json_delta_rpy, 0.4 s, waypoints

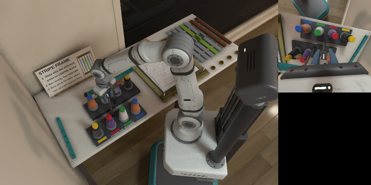R 472 -78 1015, -1 0 -100, 54 84 -1, 28. Base. Camera 213 562 1998, 9 -57 -82, -99 -10 -4

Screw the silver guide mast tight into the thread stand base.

{"arm": {"position": {"x": -0.4, "y": 0.0, "z": -0.2}, "rotation": {"roll": -0.1, "pitch": 0.0, "yaw": -12.6}, "grip": 0.16}, "base": {"forward": -0.1, "left": 0.0, "turn_left": 0.0}}
